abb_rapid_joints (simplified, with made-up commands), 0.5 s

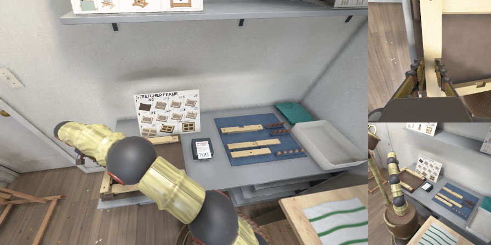R joints -61 40 18 57 -6 74 55, 404 608 896, 1 -18 -98, 13 -97 18, 23. Torso joints 125. Base. Camera 54 200 1613, 66 -1 -75, -1 -100 1
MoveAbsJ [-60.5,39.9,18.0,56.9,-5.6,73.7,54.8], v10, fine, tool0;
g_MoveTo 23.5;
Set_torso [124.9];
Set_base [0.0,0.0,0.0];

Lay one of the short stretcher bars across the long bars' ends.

MoveAbsJ [-60.3,39.6,18.6,57.6,-5.5,72.4,54.1], v10, fine, tool0;
g_MoveTo 0.0;
Set_base [0.2,0.0,0.0];
